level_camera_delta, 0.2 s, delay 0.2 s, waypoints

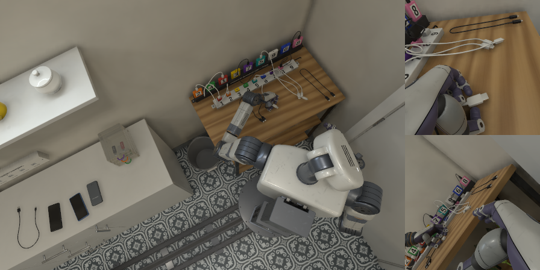R 484 1415 453, -92 -2 40, 40 -2 92, 96, tips 15 -12 123, 21 106 124, 4 106 125, -13 107 122, -28 104 102. L 235 1440 646, 35 90 -26, -62 1 -79, 12, tips 18 -28 106, 17 -66 108, 6 -44 74, -10 -40 66, -22 -39 60. Base. Camera 2256, -13 94 32, 99 13 0

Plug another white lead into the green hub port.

R499500500501499499500 L500504500500501500493t499495500i500505500m500500499r500500499l500500500 B500500500
